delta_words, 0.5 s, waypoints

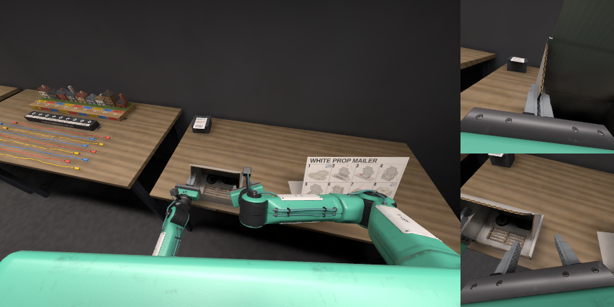R 55 571 316, -3 69 72, 96 -17 21, 62. L -175 662 430, 19 -1 98, 98 -1 -19, 2. Base. Camera 782, 0 76 65, 100 0 0

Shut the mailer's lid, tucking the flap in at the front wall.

R left 1 up 56 away 31 tipnear 24 ccw 35 tipright 16 L right 0 tipaway 0 close 2 B500500500
